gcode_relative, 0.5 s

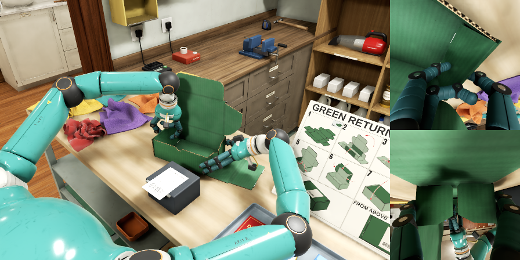R 623 -105 898, -2 85 -53, -100 -3 -1, 126, tips 0 -80 143, 12 79 144, -12 81 143. L 627 92 918, 16 19 -97, -45 89 10, 4, tips 0 24 140, 12 -16 147, -12 22 98. Base. Camera -128 -489 1555, 71 44 -55, 51 -86 -2

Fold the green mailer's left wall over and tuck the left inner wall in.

T2 G91 G1 X-0.3 Y0.4 Z-0.5 A0.0 B0.0 C0.0 S0.0
T2 M100 (thumb) 0.0 -7.2 -3.0
T2 M100 (middle) 0.0 -0.1 -1.0
